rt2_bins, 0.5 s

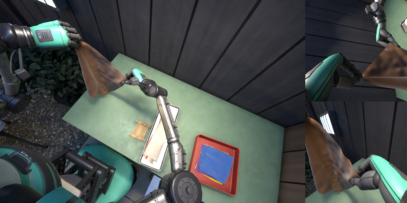R 535 -33 983, -25 70 -67, 88 45 15, 0, tips 14 41 125, 20 51 126, 3 47 126, -12 47 122, -27 49 110. L 501 126 1166, 70 11 -71, -43 85 -29, 0, tips 12 -43 124, 23 -47 124, 4 -51 126, -13 -47 122, -28 -48 109. Base. Camera 238 -305 1560, 41 15 -90, 45 -89 5

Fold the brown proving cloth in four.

0 129 111 145 95 97 115 255 128 128 128 128 128 128 128 128 128 128 128 128 128 128 128 135 137 113 146 119 109 253 128 128 128 128 128 128 128 128 128 128 128 128 128 128 128 128 128 128
